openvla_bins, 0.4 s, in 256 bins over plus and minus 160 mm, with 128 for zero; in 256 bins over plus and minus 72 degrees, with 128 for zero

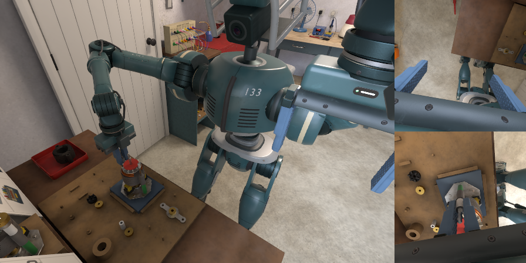R -249 92 685, -2 79 61, 58 -49 65, 12. L 167 36 270, -1 79 61, -82 -36 45, 110. Base. Camera 640, 1 -79 -61

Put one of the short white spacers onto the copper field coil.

128 128 128 128 128 128 65 128 128 128 128 128 128 255 128 128 128
